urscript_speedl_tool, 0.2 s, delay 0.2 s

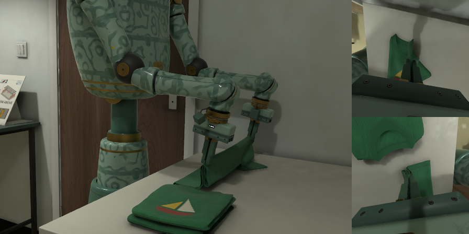R 99 288 1096, -18 98 10, -86 -20 47, 4. L 301 289 1472, -18 98 10, 86 21 -46, 4. Base. Camera 1165, 0 15 99, 100 -3 0

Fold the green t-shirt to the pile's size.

speedl(in_tool([0.002, -0.049, 0.022, 0.00, 0.00, 0.00]), a=5) # right
rq_move(243) # right
speedl(in_tool([0.004, 0.047, 0.027, 0.00, 0.00, 0.00]), a=5) # left
rq_move(255) # left
set_base([0.000, 0.000, 0.00])
